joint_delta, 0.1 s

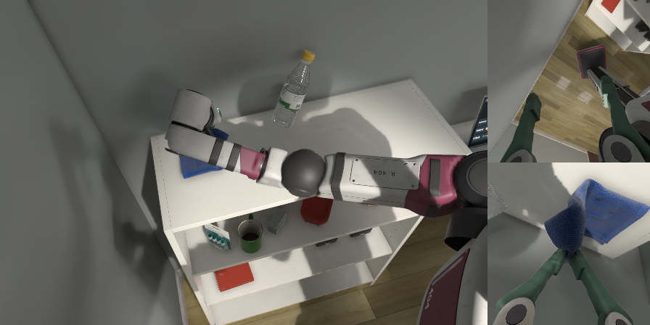R joints 71 7 41 -20 -99 51, 644 -283 1157, 25 -51 -82, 74 65 -18, 4. L joints 15 136 116 -42 85 -158, 271 288 1315, 0 0 -100, 0 -100 0, 100. Torso joints 876. Camera 281 205 1802, 29 -53 -80, -90 -43 -4

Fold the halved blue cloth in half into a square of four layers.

R513488433519579548496 L499501500501499499500
